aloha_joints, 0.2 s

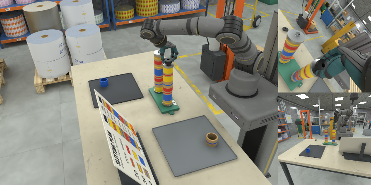R joints 154 -40 110 86 7 102 124, 361 -191 1072, -1 0 -100, -99 -16 1, 35, tips 12 13 105, 19 61 106, 3 61 106. Torso joints 570. Base. Camera 824 749 1646, -25 -77 -59, -94 35 -5
[2.691, -0.706, 1.915, 1.496, 0.127, 1.782, 2.156, 0.43, 0.012, 0.013, 0.105, 0.019, 0.061, 0.106, 0.003, 0.061, 0.106, 0.570, 0.000, 0.000, 0.000]

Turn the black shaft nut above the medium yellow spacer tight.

[2.706, -0.718, 1.912, 1.482, 0.151, 1.803, 2.172, 0.47, 0.013, 0.011, 0.105, 0.019, 0.063, 0.106, 0.003, 0.062, 0.106, 0.570, 0.000, 0.000, 0.000]
